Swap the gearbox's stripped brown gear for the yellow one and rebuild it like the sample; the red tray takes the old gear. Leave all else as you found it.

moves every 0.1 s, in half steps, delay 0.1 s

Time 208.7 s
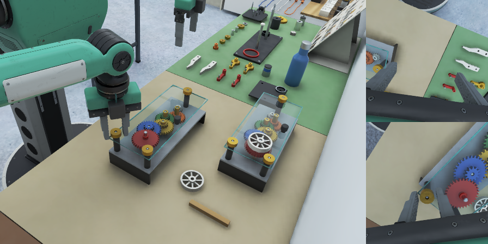C540 R470623383499600500584500555033e398564324 L509600470501600499536500593110e536559558

R498498501502390499500
R497500500502390499500e501498502
R497500500500390500500
R498498501500390500500
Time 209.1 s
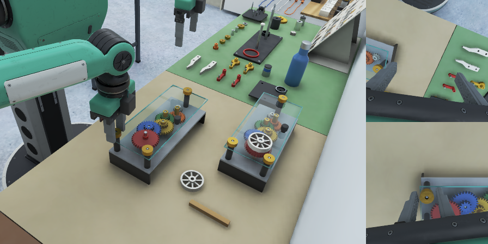C540 R470623383499600500526500597033e398564324 L509600470501600499536500593110e536559558

R498498501502390499500
R498498501502392499500
R498498501502392499500e504500502
R500498500502390499500
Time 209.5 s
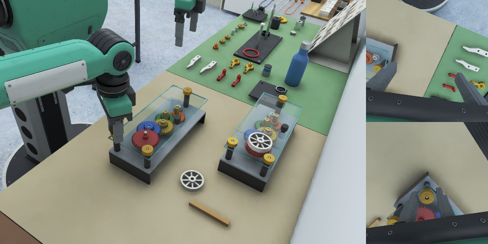C540 R470623383499600500438500579033e398565324 L509600470501600499536500593110e536559558

R500498500500390500500
R498498501500390500500
R498498501502390499500e500502500
R497500500502390499500
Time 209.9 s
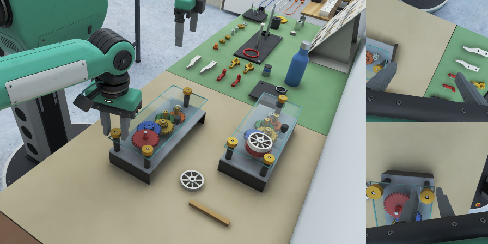C540 R470623383500600500400500507033e398566324 L509600470501600499536500593110e536559558

R498500501500390500500
R498498501500390500500e504498502
R498498501502390499500
R498498501502390499500
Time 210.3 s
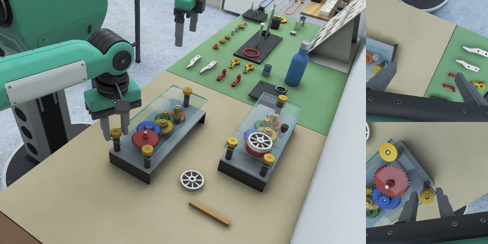C540 R470623383500600500421500439033e398566324 L509600470501600499536500593110e536559558

R498498501500390500500
R498498501500390500500e503498500
R498498501500390500500
R498498501500390500500
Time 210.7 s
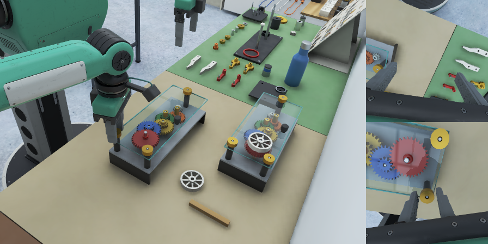C540 R470623383500600500503500400033e397567324 L509600470501600499536500593110e536559558

R498500501500416500500
R500500500500460500500
R498498501
hold
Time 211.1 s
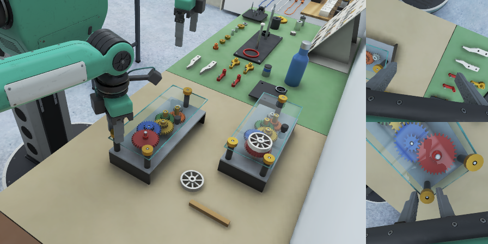C540 R470623383500600500550500413033e398568324 L509600470501600499536500593110e536559558

R498498501500500500467
hold
R498498501
hold
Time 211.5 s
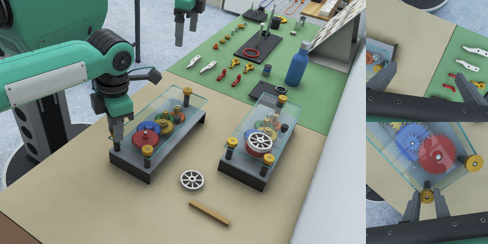C540 R470623383500600500550500413024e398568324 L509600470501600499536500593110e536559558

R498498501500526500500
R498498501500570500500e500492500
R498498501499600498500
R498498501499608498500
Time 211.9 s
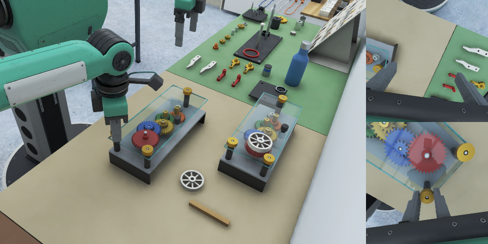C540 R470623383500600500507500400024e397567324 L509600470501600499536500593110e536559558

R498498501500610500500
R498498501498610501500e502494499
R498498501498610501500
R498498501498610501500
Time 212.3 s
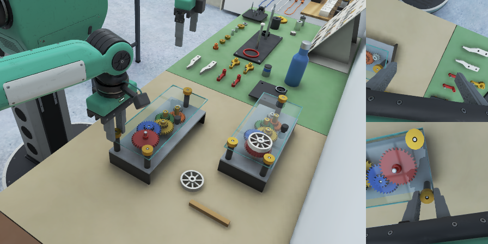C540 R470623383501600500431500427024e397566324 L509600470501600499536500593110e536559558

R498498501498610501500
R498498501498610501500e506498501
R498498501498610501500
R498498501498610501500e507494503
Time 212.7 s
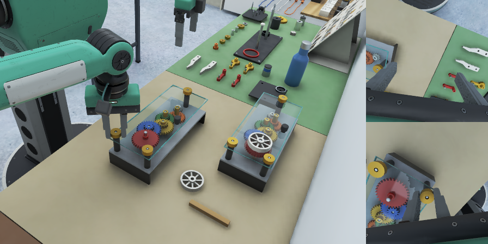C540 R470623383500600500400500492024e397567324 L509600470501600499536500593110e536559558

R498498501500610500500
R498498501500610500500
R498498501500610500500e504492502
R498498501500610500500
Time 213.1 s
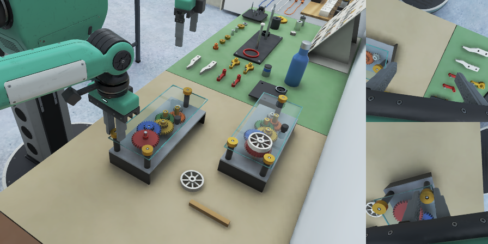C540 R470623383500600500434500575024e398565324 L509600470501600499536500593110e536559558

R498498501498610501500
R498498501498610501500
R498498501500610500500
R498498501500610500500e500496500
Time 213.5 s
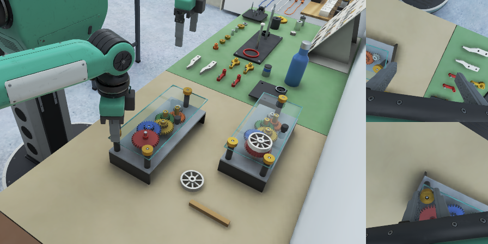C540 R470623383499600500511500599024e398565324 L509600470501600499536500593110e536559558

R498498501498610501500
R498498501498610501500
R498498501498610501500e504494502
R498498501498610501500
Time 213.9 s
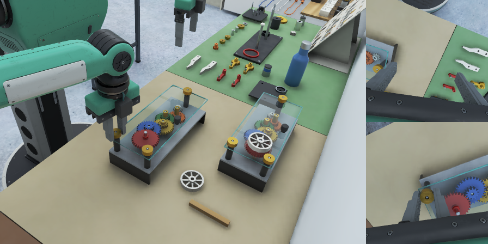C540 R470623383500600501581500558024e397564324 L509600470501600499536500593110e536559558

R498498501498610501500
R498498501498610501500
R498498501498610501500e503492500
R498498501500610503500
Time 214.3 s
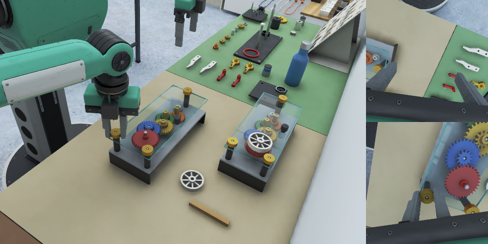C540 R470623383501600501598499479024e397563324 L509600470501600499536500593110e536559558

R498498501500584503500
R498498501500540500500
hold
R498498501500502500500
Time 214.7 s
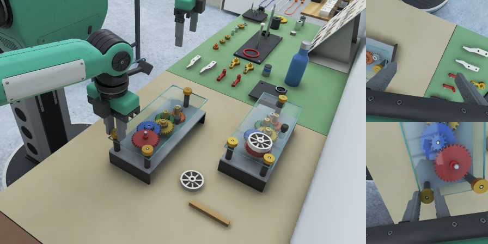C540 R470623383501600500583500444024e397563324 L509600470501600499536500593110e536559558

hold
hold
R498498501500500500510
R498498501500500500509
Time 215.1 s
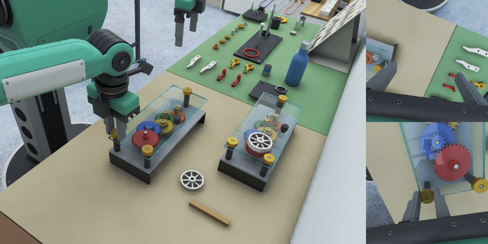C540 R470623383501600500583500444025e397563324 L509600470501600499536500593110e536559558

hold
hold
R498498501500474500500
R498498501500430500500
R498500501500400500500e502502499
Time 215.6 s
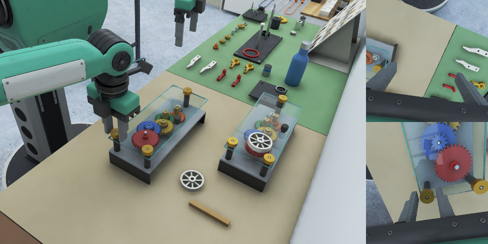C540 R470623383500600500590500457033e397564324 L509600470501600499536500593110e536559558

R498500501500392500500
R498498501500390500500
R498498501502390499500e500500500
R497498500502390499500
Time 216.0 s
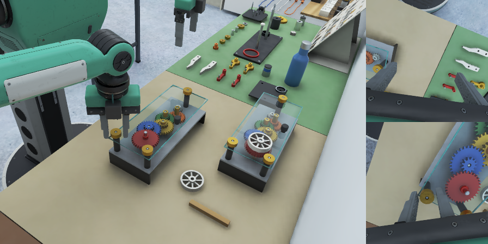C540 R470623383500600500593500536033e398564324 L509600470501600499536500593110e536559558

R497498500500390500500
R498498501500390500500
R498498501502390499500e504502502
R498498501502390499500
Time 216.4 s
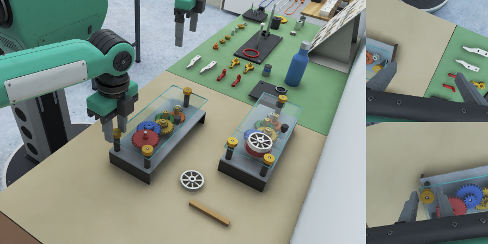C540 R470623383499600500536500593033e398565324 L509600470501600499536500593110e536559558

R498498501500390500500
R498500501500390500500
R500500500502392499500e500500500
R499498498502392499500
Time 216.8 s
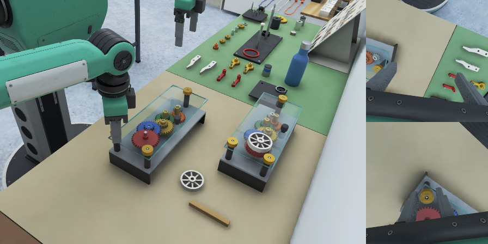C540 R470623383499600500455500589033e398565324 L509600470501600499536500593110e536559558

R498496501502390499500
R498498501500390500500
R498500501500390500500e503500500
R498500501502390499500
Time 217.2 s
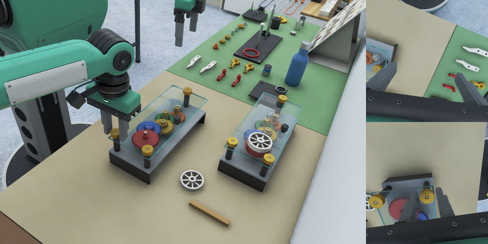C540 R470623383500600499407500537033e398566324 L509600470501600499536500593110e536559558

R498498501502390499500
R498498501500390500500
R498498501500390500500e503502500
R498498501500390500500
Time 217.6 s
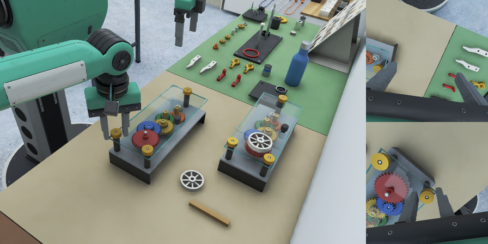C540 R470623383500600500410500456033e398567324 L509600470501600499536500593110e536559558

R498498501502390499500e501496502
R498500501502390499500
R500498500500392500500
R498498501500392500500
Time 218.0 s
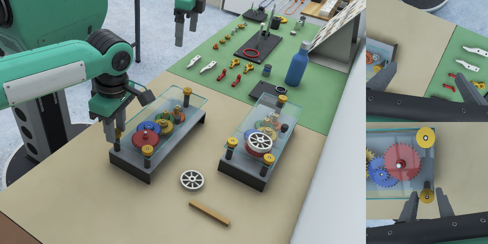C540 R470623383501600500482500402033e397567324 L509600470501600499536500593110e536559558

R498498501500390500500
R497498500500414500500e499500498
R498498501500458500500
hold
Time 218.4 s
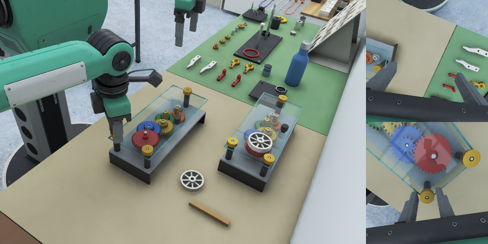C540 R470623383500600500548500412033e397567324 L509600470501600499536500593110e536559558

hold
R498498501500502500467
hold
hold
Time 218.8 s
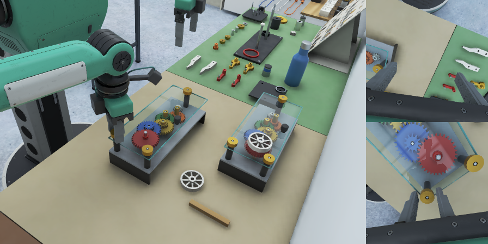C540 R470623383500600500549500413029e397567324 L509600470501600499536500593110e536559558

R498498501
R498498501500524500500
R498498501500566500500
R498498501500596500500e500498500
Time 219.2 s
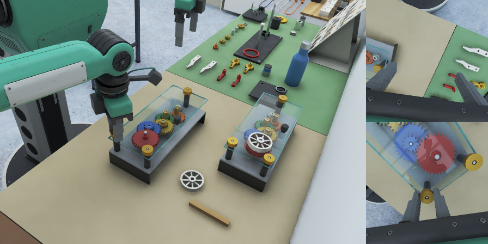C540 R470623383500600500537500407024e397568324 L509600470501600499536500593110e536559558

R498498501498606501500
R498498501498606501500
R498498501497606500500e503494500
R498498501497606500500
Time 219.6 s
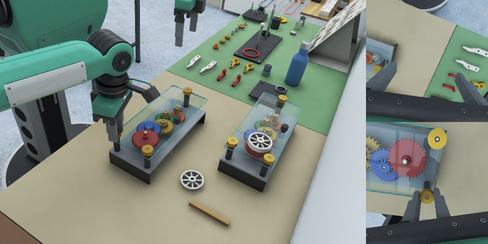C540 R470623383500600500469500405024e397567324 L509600470501600499536500593110e536559558

R498498501498606501500
R498498501500606500500
R498498501498606501500e502492499
R498498501498606501500
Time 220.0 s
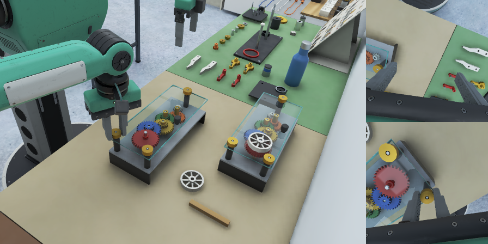C540 R470623383501600500410500456024e397567324 L509600470501600499536500593110e536559558

R498498501498606501500
R498498501500606500500
R498498501500606500500e504496502
R498498501498606501500
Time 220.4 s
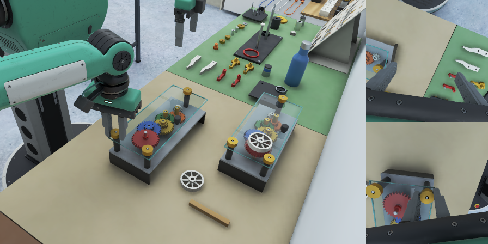C540 R470623383500600499406500534024e398566324 L509600470501600499536500593110e536559558

R498498501498606501500
R498498501500606500500
R498498501500608500500e500496500
R498498501500608500500
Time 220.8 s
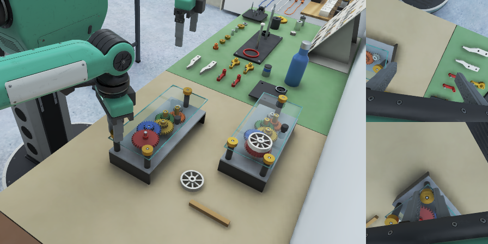C540 R470623383499600500469500595024e398565324 L509600470501600499536500593110e536559558

R498498501500606500500
R498498501498606501500e503496500
R498498501498606501500
R498498501498606501500
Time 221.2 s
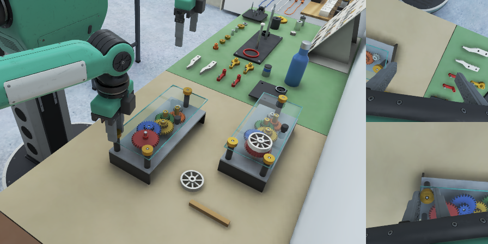C540 R470623383500600501547500588024e397565324 L509600470501600499536500593110e536559558

R498498501498606501500e503498500
R498498501498606501500
R498498501498606501500
R498498501500606503500e503494500
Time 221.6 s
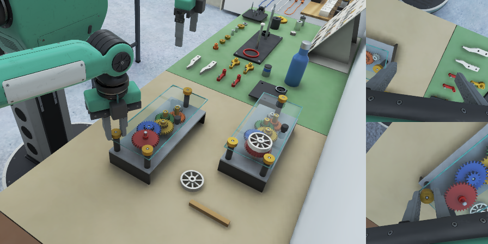C540 R470623383500600501596499528024e397565324 L509600470501600499536500593110e536559558

R498498501500608503500
R498498501498586501500
R498498501500544500500
R498498501500512500500
